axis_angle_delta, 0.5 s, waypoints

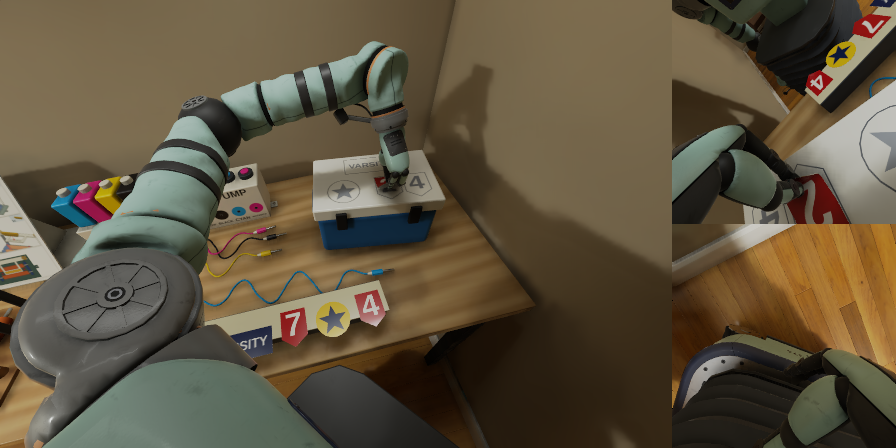R 57 -210 404, 35 82 -45, -28 -37 -89, 81, tips 13 -10 103, 18 89 104, 3 90 105. L 499 205 994, 21 9 -97, 56 80 20, 0, tips 14 -33 104, 16 -41 105, 6 -38 53. Base. Head 36 44. Camera 132 48 1347, 48 42 -77, 58 -81 -8

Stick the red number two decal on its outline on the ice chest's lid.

right position: 0.0 0.0 0.0; thumb: 0.0 0.0 0.0; index: 0.0 0.0 0.0; middle: 0.0 0.0 0.0
left position: 0.2 0.2 -1.0; rotation: -0.63 0.78 0.02 17.8; thumb: 0.3 -0.8 -0.3; index: 0.0 0.8 -0.3; middle: 0.0 0.0 0.1
base: 0.0 0.0 0.0
